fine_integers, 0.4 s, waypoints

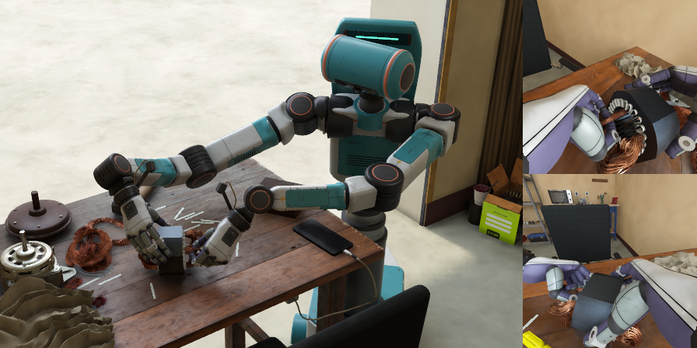R 615 -454 84, -14 60 -79, 97 24 1, 93, tips 17 -13 122, 23 104 119, 6 108 122, -11 108 118, -28 98 101. L 611 -398 46, -9 -79 -61, -97 -6 22, 0, tips 18 -40 104, 20 -56 103, 7 -32 73, -8 -28 68, -16 -30 59. Camera 2107 51 1145, -86 -16 -49, -18 98 0
61520,-45421,8369,-15874,-20219,-5515,9310,1734,-1338,12171,2343,10406,11891,561,10849,12158,-1108,10804,11826,-2828,9759,10061,61080,-39787,4592,17625,-14895,6293,0,1800,-3981,10375,1961,-5624,10327,696,-3212,7330,-802,-2819,6823,-1635,-2965,5880

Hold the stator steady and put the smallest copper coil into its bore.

61752,-45685,8041,-15976,-20126,-5428,9028,1022,2559,12173,2032,8824,12281,471,10074,12312,-923,9776,12139,-2830,9759,10073,60747,-41267,3792,17325,-14011,6499,0,1785,-4569,10046,2024,-5063,10037,689,-3241,7044,-802,-2819,6423,-1657,-3120,5671
